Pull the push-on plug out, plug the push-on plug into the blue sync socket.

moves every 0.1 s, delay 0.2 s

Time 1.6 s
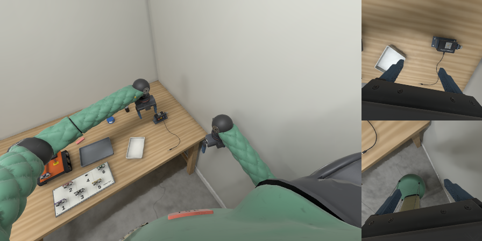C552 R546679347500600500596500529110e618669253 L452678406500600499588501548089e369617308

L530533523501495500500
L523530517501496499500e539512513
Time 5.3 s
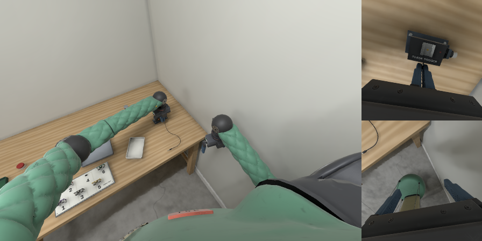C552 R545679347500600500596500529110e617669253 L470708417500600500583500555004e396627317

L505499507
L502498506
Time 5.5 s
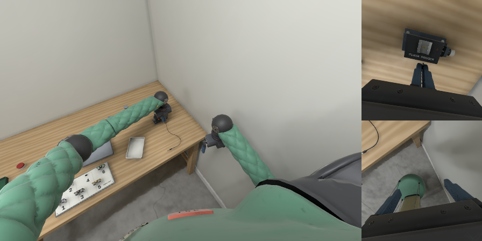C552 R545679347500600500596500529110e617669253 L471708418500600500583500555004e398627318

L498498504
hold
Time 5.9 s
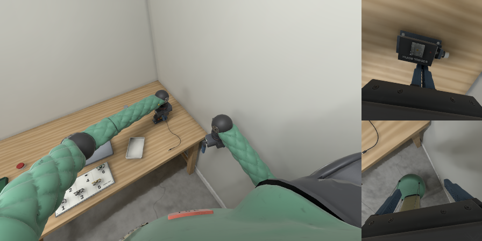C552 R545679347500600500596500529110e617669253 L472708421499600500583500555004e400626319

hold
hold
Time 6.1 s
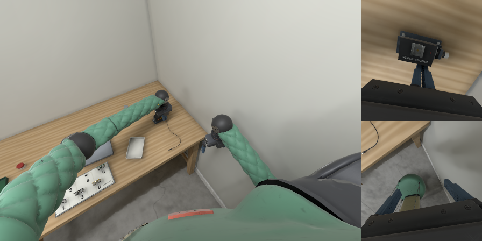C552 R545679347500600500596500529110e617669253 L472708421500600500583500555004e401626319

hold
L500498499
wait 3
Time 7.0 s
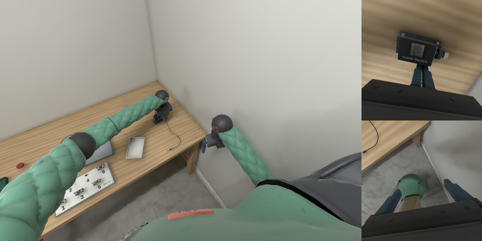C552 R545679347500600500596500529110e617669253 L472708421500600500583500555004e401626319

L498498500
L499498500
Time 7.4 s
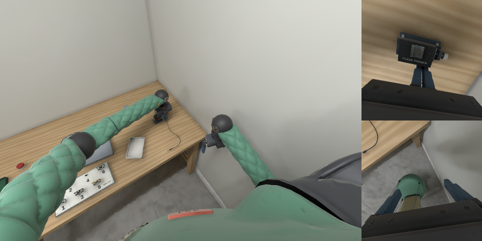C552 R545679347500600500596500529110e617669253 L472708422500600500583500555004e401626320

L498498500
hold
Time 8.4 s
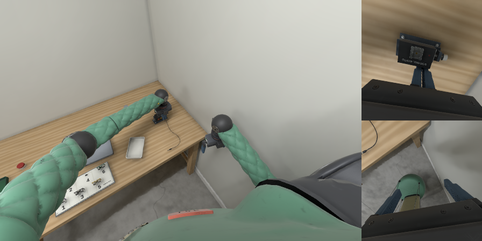C552 R545679347500600500596500529110e617669254 L471708423500600499583501555004e402626321

hold
hold
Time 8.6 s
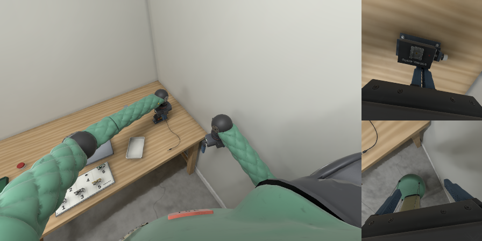C552 R545679347500600500596500529110e617669254 L471708423500600499583501555004e402626321

hold
hold
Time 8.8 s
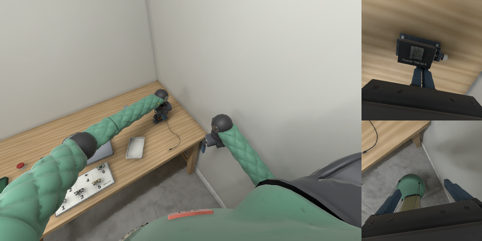C552 R545679347500600500596500529110e617669254 L471707422500600499583501555004e402626320

hold
hold
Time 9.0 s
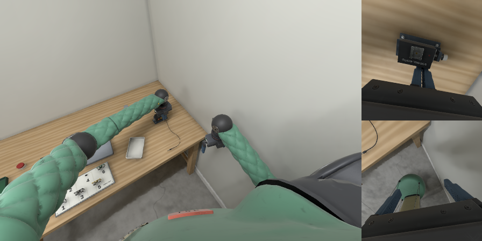C552 R545679347500600500596500529110e617669253 L472707422500600499583501555004e402626320

L500499499501500500510
L500499499501500500509
hold
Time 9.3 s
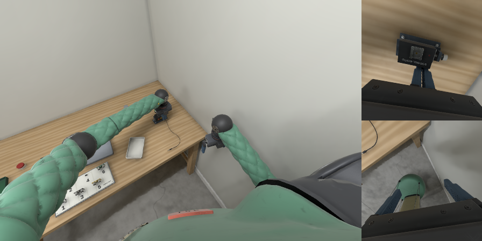C552 R545679347500600500596500529110e617669253 L471708422500600499583501555004e402626320

L499498499
L499498499500500500512
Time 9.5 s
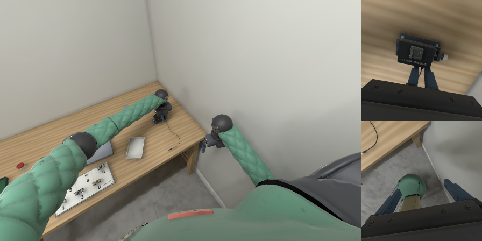C552 R545679347500600500596500529110e617669253 L472708422500600500583500555014e402627320

hold
hold
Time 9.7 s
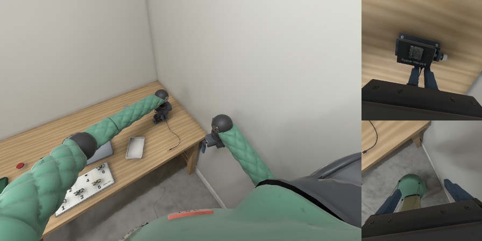C552 R545679347500600500596500529110e617669253 L471708422500600500583500555013e401627319

hold
L500492498500500500525
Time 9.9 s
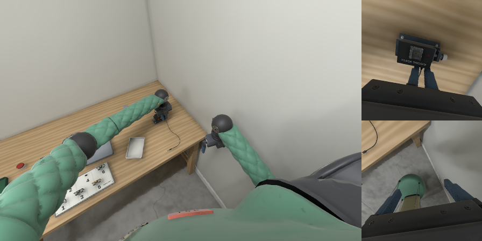C552 R545679347500600500596500529110e617669253 L471708422500600500583500555024e402626320

L500482497
L502469494500500500529
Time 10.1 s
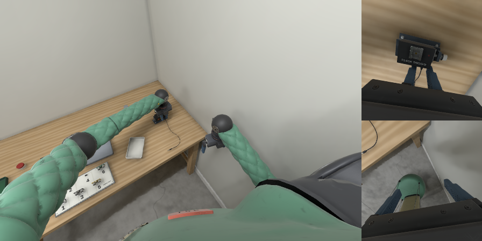C552 R545679347500600500596500529110e617669253 L471708422500600500583500555025e402626320

L505458490
L507455487500500499514
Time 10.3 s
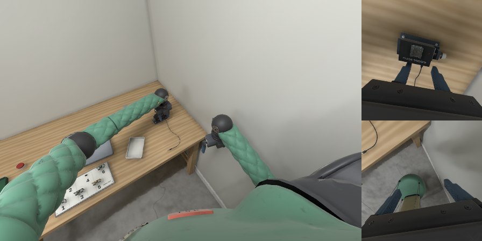C552 R545679347500600500596500529110e617669253 L472704422499600500583501555050e400625320

L508460485e493494501
L508469486
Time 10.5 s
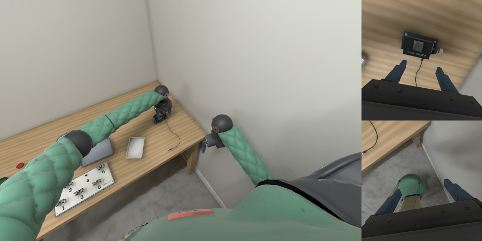C552 R545679346500600500596500529110e617669253 L473696420499600500583500555076e397623320

L506482489
L503490494
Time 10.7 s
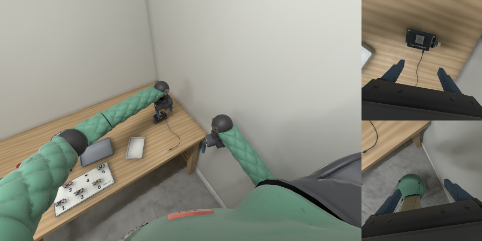C552 R545679347500600500596500529110e617669253 L474689418500600500583500555086e394621320

hold
hold
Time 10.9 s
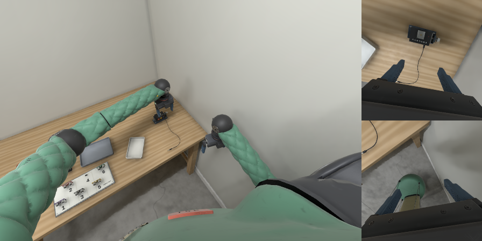C552 R545679347500600500596500529110e617669253 L476683415500600500583500555086e393621320

hold
hold
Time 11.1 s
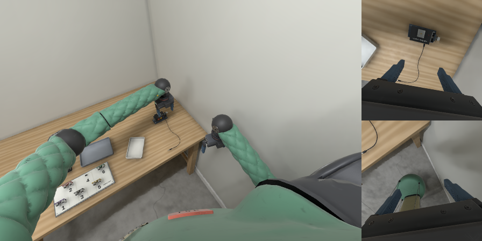C552 R545679347500600500596500529110e617669253 L476683415500600500583500555086e393621320

hold
L500498498
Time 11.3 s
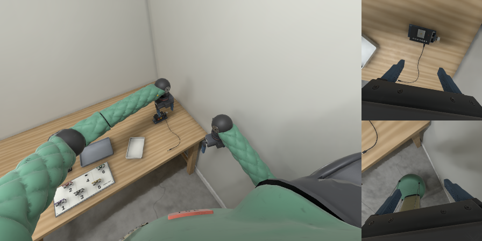C552 R545679347500600500596500529110e617669253 L476683415500600500583500555086e393621320

hold
hold
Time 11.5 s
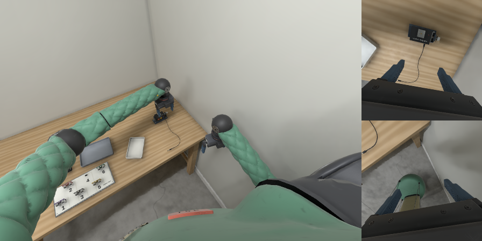C552 R545679347500600500596500529110e617669253 L476683415500600500583500555086e393621320

hold
hold
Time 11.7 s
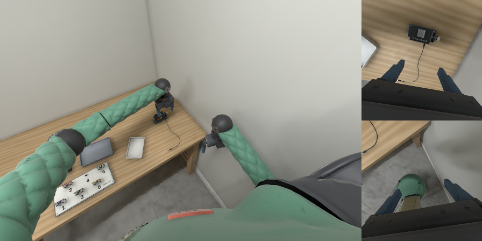C552 R545679347500600500596500529110e617669253 L476683415500600500583500555086e393621320

hold
hold
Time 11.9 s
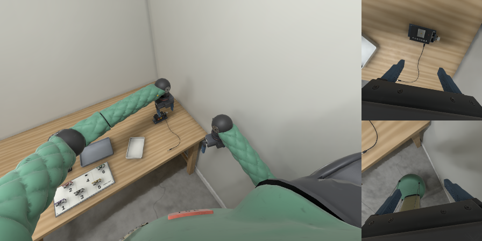C552 R545679347500600500596500529110e617669253 L476683415500600500583500555086e393621320

done
